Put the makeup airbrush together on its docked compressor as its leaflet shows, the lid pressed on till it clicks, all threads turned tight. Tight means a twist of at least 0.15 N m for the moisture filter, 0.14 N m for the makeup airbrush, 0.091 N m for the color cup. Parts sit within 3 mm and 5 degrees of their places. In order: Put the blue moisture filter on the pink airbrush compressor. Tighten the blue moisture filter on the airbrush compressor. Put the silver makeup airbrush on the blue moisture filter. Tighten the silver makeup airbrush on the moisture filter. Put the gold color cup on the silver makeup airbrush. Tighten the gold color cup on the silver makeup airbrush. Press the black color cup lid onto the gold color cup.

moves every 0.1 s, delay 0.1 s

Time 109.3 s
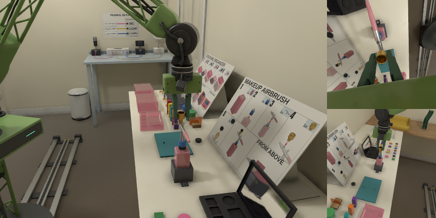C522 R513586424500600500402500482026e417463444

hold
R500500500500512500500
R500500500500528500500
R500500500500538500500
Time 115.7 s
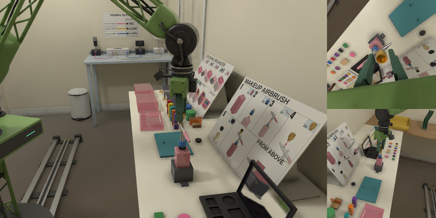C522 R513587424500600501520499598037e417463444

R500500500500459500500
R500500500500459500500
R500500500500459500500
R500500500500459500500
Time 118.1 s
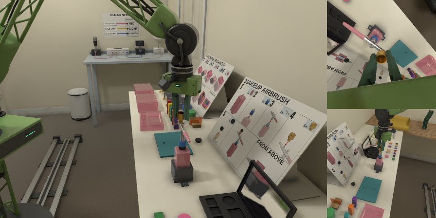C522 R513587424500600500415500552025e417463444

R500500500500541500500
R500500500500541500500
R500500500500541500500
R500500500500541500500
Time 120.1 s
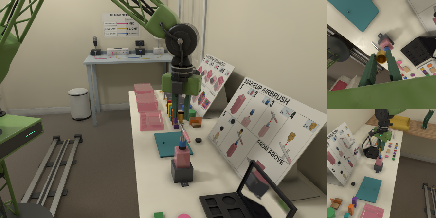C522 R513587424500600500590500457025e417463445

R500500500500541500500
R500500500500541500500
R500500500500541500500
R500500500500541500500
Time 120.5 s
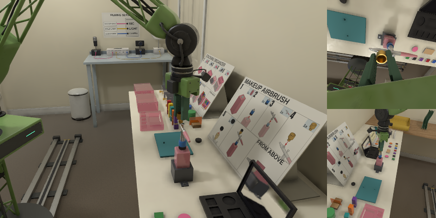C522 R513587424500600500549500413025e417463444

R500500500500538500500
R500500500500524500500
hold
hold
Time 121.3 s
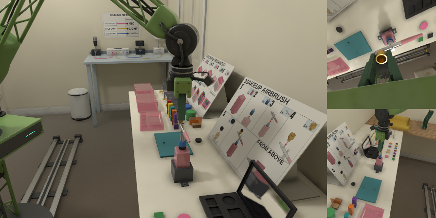C522 R513587424500600500500500400030e417463444

hold
R500500500500491500500
R500500500500475500500
R500500500500463500500
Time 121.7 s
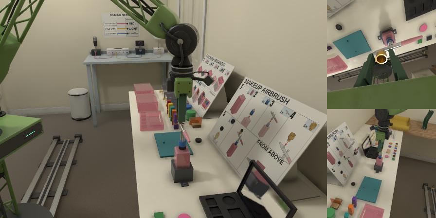C522 R513587424500600500510500400037e417463444

R500500500500459500500
R500500500500459500500
R500500500500459500500
R500500500500459500500
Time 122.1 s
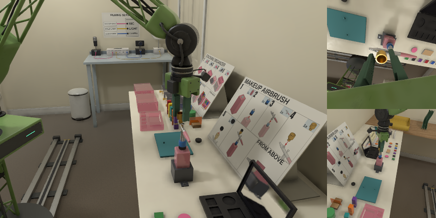C522 R513587424500600500558500419037e417463445

R500500500500459500500
R500500500500459500500
R500500500501459500500
R500500500501460500500
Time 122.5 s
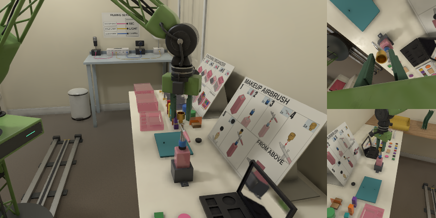C522 R513587424500600500597500474037e417463445

R500500499500460500500
R500500500500459500500
R500500500500459500500
R500500500500459500500
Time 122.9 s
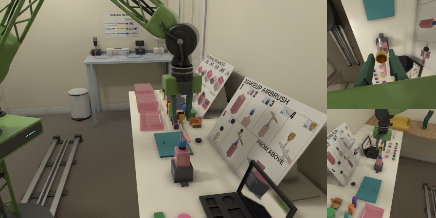C522 R513587424500600500597500526037e417463444

R500500500500459500500
R500500500500459500500
R500500500500459500500
R500500500500459500500
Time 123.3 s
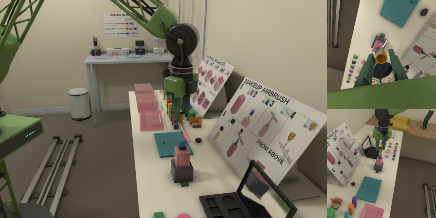C522 R513587424500600500558500581037e417463444

R500500500500459500500
R500500500500459500500
R500500500500460500500
R500500500500460500500
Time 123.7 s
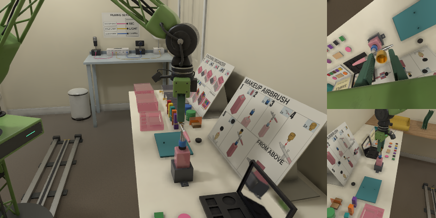C522 R513587424500600500501500600037e417463444

R500500500500459500500
R500500500500459500500
R500500500500459500500
R500500500500459500500
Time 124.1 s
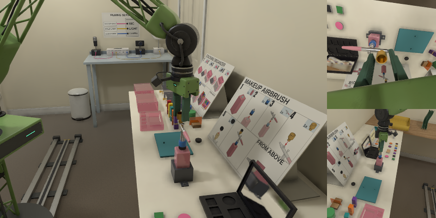C522 R513587424500600500444500583037e417463444

R500500500500459500500
R500500500500459500500
R500500500500459500500
R500500500500459500500
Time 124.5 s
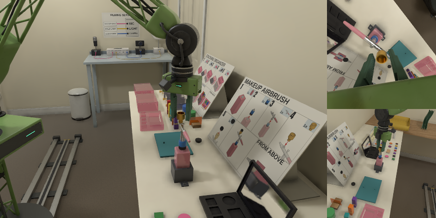C522 R513587424500600500407500536037e417463444

R500500500500459500500
R500500500500463500463
R500500500500478500500
hold
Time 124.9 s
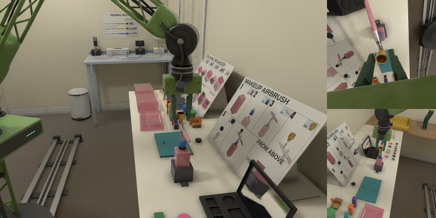C522 R513587424500600500402500481032e417463445

hold
hold
hold
R500500500500504500500
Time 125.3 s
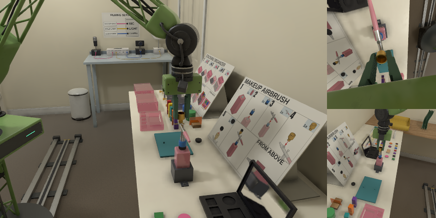C522 R513587424500600500402500479025e417463445

R500500500500518500500
R500500500500533500500
R500500500500540500500
R500500500500541500500
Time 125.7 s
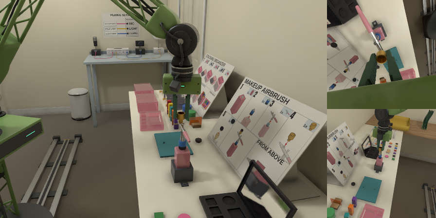C522 R513587424500600500401500512025e417463444

R500500500500540500500
R500500500500540500500
R500500500500541500500
R500500500500541500500
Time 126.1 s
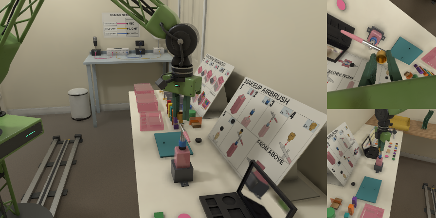C522 R513587424500600500425500566025e417463444

R500500500500541500500
R500500500500540500500
R500500500500540500500
R500500500500541500500
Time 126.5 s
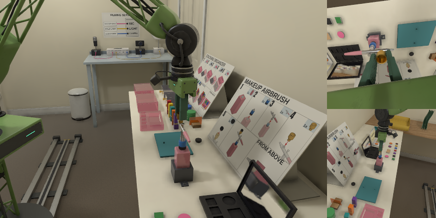C522 R513587424500600500476500597025e417463444

R500500500500541500500
R500500500500541500500
R500500500500541500500
R500500500500541500500
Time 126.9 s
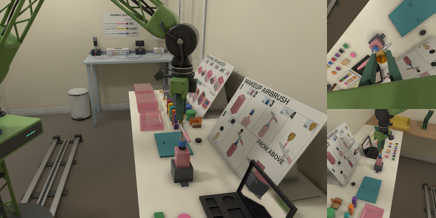C522 R513587424500600500528500596025e417463444

R500500500500540500500
R500500500500540500500
R500500500500541500500
R500500500500541500500
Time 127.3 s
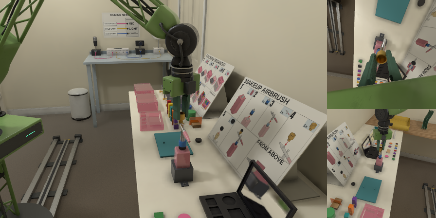C522 R513587424500600500582500557025e417463444

R500500500500541500500
R500500500500541500500
R500500500500540500500
R500500500500540500500
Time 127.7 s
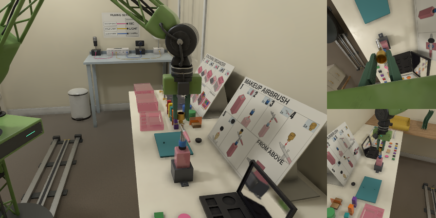C522 R513587424500600500600500500025e417463444

R500500500500541500500
R500500500500541500500
R500500500500541500500
R500500500500541500500
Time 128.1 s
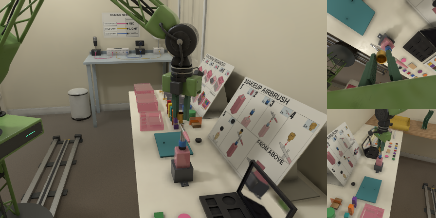C522 R513587424500600500582500443025e417463444

R500500500500541500500
R500500500500541500500
R500500500500541500500
R500500500500537500500
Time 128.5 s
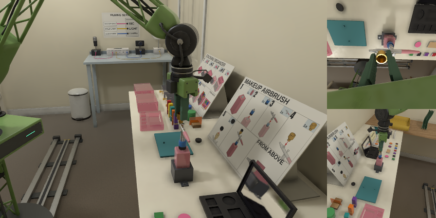C522 R513587424500600500536500407025e417463444

R500500500500531500500
R499500500500519500500
hold
R500500500
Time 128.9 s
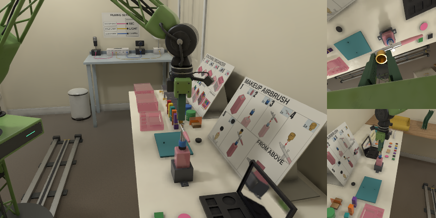C522 R513587424500600500500500400025e417463444

hold
R500500500500500500512
hold
hold
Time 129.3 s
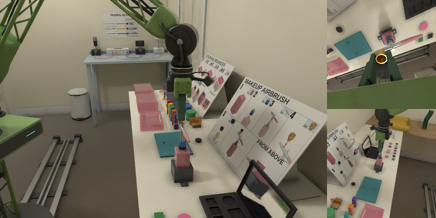C522 R513587424500600500500500400028e417463444

hold
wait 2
R500495500
R500489501
R502481504
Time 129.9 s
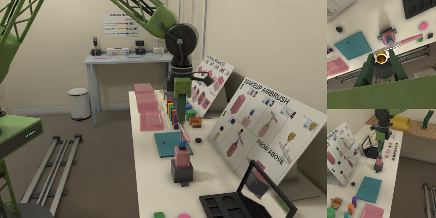C522 R513586424500600500500500400037e416463445

R505478510500498499500
R512484524500494498500
R518494538499491497500
R522509547499490498500
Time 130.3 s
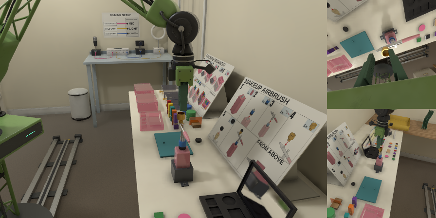C522 R515578429502600500504500400037e414461448

R522519550500489498503
R523529549500488498500
R522535547500489499500
R520539544500489501500
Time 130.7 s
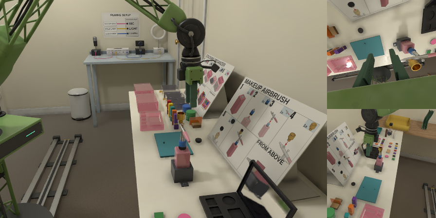C522 R525586449505600499520498402040e422466458

R519544541500490502500
R517547537500491502500
R514548532500492502500
R510546524501494502500
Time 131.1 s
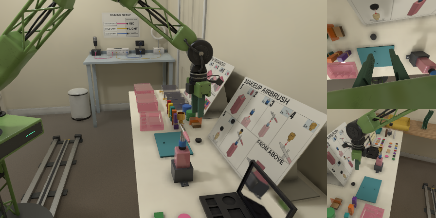C522 R533604467502600500535499406040e435478467

R506541515501496501500
R503530506
R501519502
R500509500
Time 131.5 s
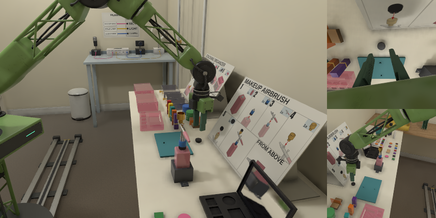C522 R536621474500600500541500409040e444488471

hold
hold
hold
R500492500
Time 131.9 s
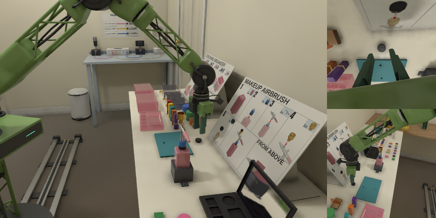C522 R536623474500600500541500409040e445489471

R500482500
R500467500
R500456498500499500500
R496449493500494500500
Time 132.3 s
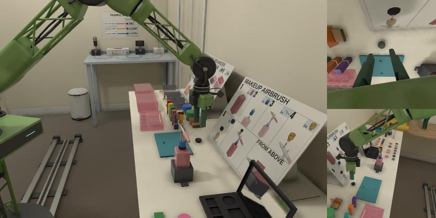C522 R536614474500600500541500409040e442486471

R493450486500489499500
R490454476499482498500
R486458468499476497500
R483464461499473497500
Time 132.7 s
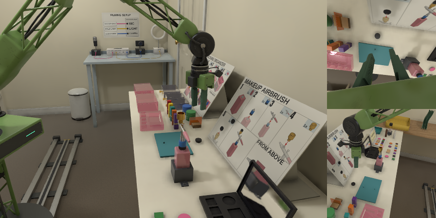C522 R533593466503600500559498419040e432475468

R481469458499472498497
R480475455498472499500
R478480452498473500500
R478487451498473501500
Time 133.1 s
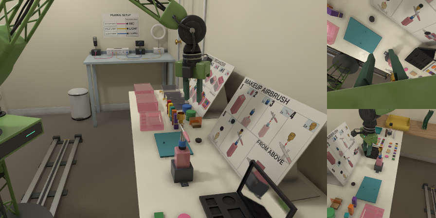C522 R524580448506600500586495449037e420464459

R478496451499474502500
R480505456499477504500
R482511463499481504500
R489517477500487503500
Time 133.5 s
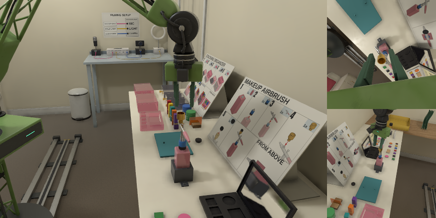C522 R516579430503600500598497480037e414461448

R494518488500494502500
R498515496500498501500
R500510499500499501463
R500504500500500500500
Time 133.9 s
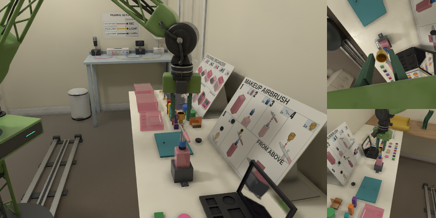C522 R513586424500600501600500492037e416463444

hold
hold
hold
hold
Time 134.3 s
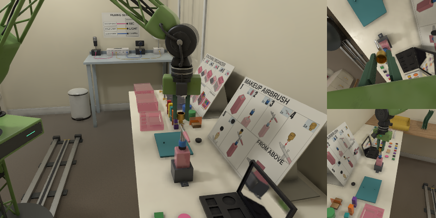C522 R513587424500600501600500492025e417463444

R500499500500503500500
R500499500500517500500
R500499500500532500500
R500499500500540500500
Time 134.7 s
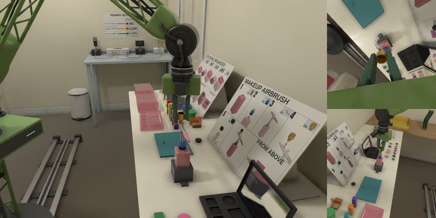C522 R513587424500600501597500477026e417463444

R500500500500541500500
R500500500500541500500
R500500500500542500500
R500500500500539500500
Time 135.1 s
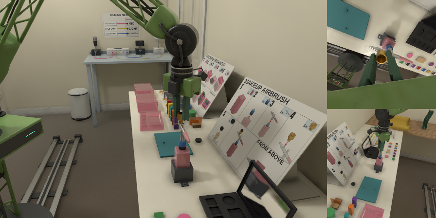C522 R513587424500600500567500426026e417463444

R500500500500534500500
R500500500500528500500
R500500500500521500500
R499500500500514501500
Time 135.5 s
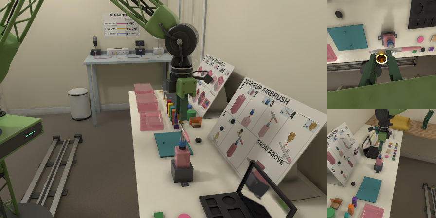C522 R513587424501600500527500404025e417463444

R499500500500507501500
R500500500
hold
hold
R500500500500500499512
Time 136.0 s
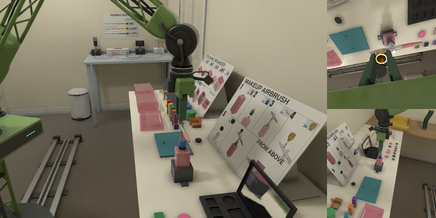C522 R513587424500600500519500402025e417463444

hold
R500500500500501500500
hold
hold
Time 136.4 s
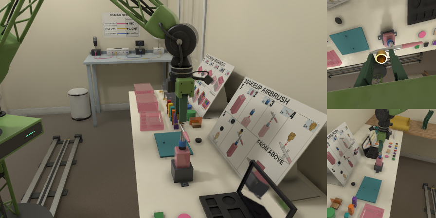C522 R513587424500600500518500402037e417463444

hold
R500495500
R500488501
R502481504500499500500
R505478510500498499500
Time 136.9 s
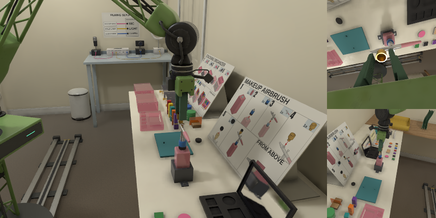C522 R513585424500600500518500402037e416462445

R512484524500496498500
R517494538499495497500
R522509547499494498500
R523519549500493498503
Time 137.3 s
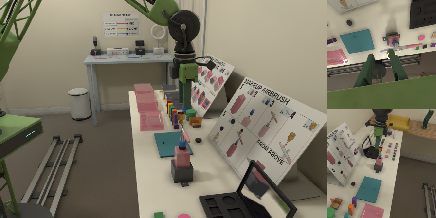C522 R518579433503600500523499403037e415461450

R523529549500493498500
R522535548500494499500
R520539545500494501500
R519544541501494502500
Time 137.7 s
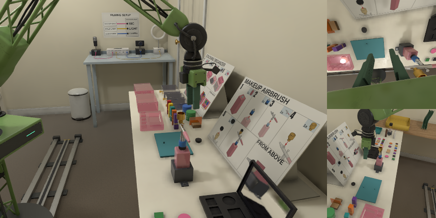C522 R527589454505600499532498405040e425468460

R517547536501495502500
R514548531500496502500
R510546524500497502500
R506541515
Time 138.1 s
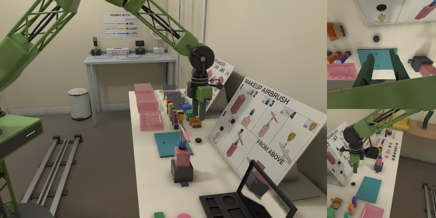C522 R534609470501600500540499408040e438481469

R503530506
R501520502
R500509500
hold
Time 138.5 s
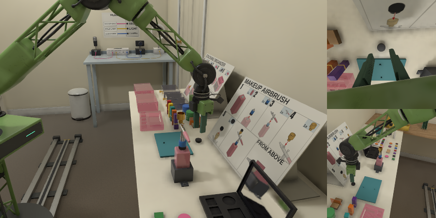C522 R536623474500600500541500409040e445489471

hold
hold
R500504500
R500510500
R500517500
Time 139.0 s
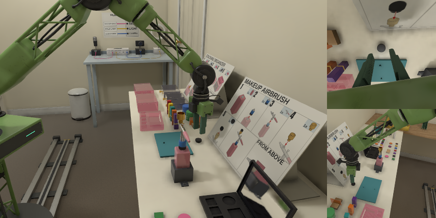C522 R536623474500600500541500409040e445489471

R500520500
R500520500
R500517500
R500513500
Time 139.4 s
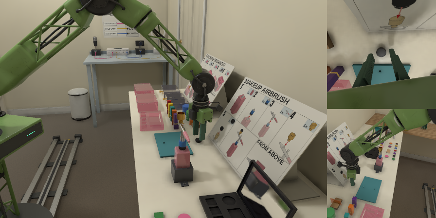C522 R536632474500600500541500409040e448493471

R500509500500500500493
R500505500
R500502500
hold
